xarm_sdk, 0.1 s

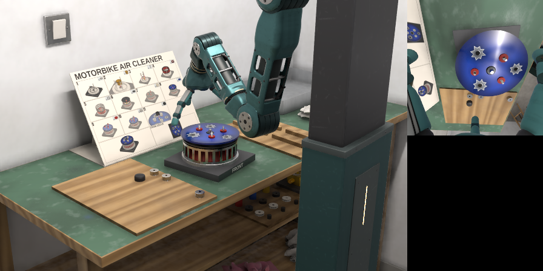R 419 -89 944, 0 0 -100, -88 48 0, 148, tips 0 -108 136, 94 54 138, -94 54 138. Base. Camera -730 1197 1541, 62 -70 -36, -75 -66 0
arm.set_servo_cartesian([419.0, -88.8, 944.1, 179.9, -0.2, -118.9])
arm.set_gripper_position(850)
arm.move_thumb(0.0, -107.6, 135.7)
arm.move_index(94.2, 54.4, 137.5)
arm.move_middle(-94.3, 54.4, 137.5)
base.move(0.0, 0.0, 0.0)

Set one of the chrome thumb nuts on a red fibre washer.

arm.set_servo_cartesian([417.2, -79.2, 946.1, 179.9, -0.2, -118.9])
arm.move_thumb(0.0, -100.1, 142.3)
arm.move_index(88.0, 50.8, 141.6)
arm.move_middle(-88.1, 50.9, 141.7)
